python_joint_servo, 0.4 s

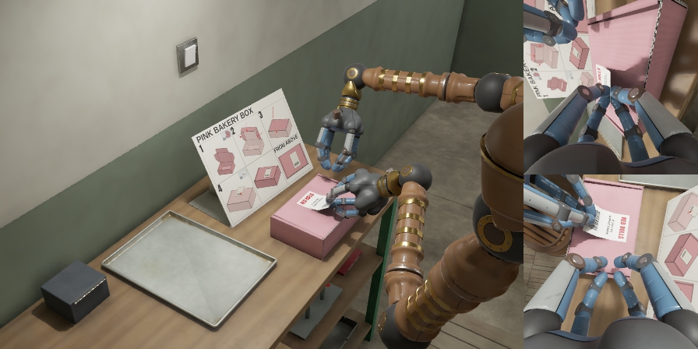R joints 33 68 -80 51 102 -87 37, 796 -192 981, -22 54 -81, 87 -26 -41, 24, tips 0 -22 179, 22 0 179, 0 21 179, -22 0 179. L joints -7 18 -46 98 -34 -86 106, 693 -93 951, 77 16 -61, -28 -78 -56, 1, tips 0 10 180, 12 -1 179, 0 -11 180, -11 -1 179. Torso joints 461. Base. Camera -127 918 1936, 61 -55 -57, -66 -75 0
right.servo_j([0.571, 1.185, -1.400, 0.891, 1.789, -1.521, 0.649])
right.gripper.move(0.024)
right.move_thumb(0.000, -0.022, 0.179)
right.move_index(0.022, 0.000, 0.179)
right.move_middle(0.000, 0.021, 0.179)
right.move_ring(-0.022, 0.000, 0.179)
left.servo_j([-0.120, 0.312, -0.805, 1.713, -0.589, -1.505, 1.849])
left.gripper.move(0.001)
left.move_thumb(0.000, 0.010, 0.180)
left.move_index(0.012, -0.001, 0.179)
left.move_middle(0.000, -0.011, 0.180)
left.move_ring(-0.011, -0.001, 0.179)
torso.move(0.461)
base.move(0.000, 0.000, 0.000)

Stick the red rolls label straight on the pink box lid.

right.servo_j([0.563, 1.171, -1.398, 0.928, 1.776, -1.502, 0.688])
right.move_index(0.021, 0.000, 0.179)
left.gripper.move(0.000)
left.move_thumb(-0.001, 0.006, 0.177)
left.move_index(0.004, -0.002, 0.174)
left.move_middle(0.001, -0.003, 0.175)
left.move_ring(-0.004, 0.000, 0.175)
